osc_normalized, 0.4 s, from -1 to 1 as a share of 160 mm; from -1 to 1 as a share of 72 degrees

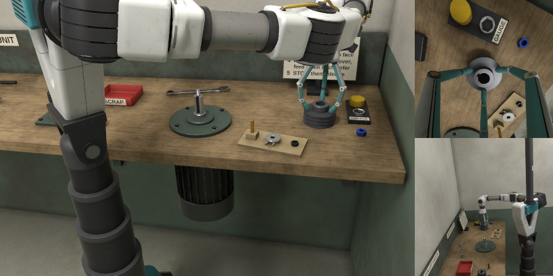R 681 -107 54, 0 0 -100, -82 -57 0, 65, tips 0 -38 199, 34 20 199, -34 20 199. Base. Camera -168 -813 598, 46 73 -51, 83 -56 -6

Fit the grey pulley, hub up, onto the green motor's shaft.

[0.000, 0.000, 0.000, 0.000, 0.000, 0.000, 0.41, 0.000, 0.033, 0.000, -0.029, -0.015, 0.001, 0.029, -0.015, 0.001, 0.000, 0.000, 0.000]
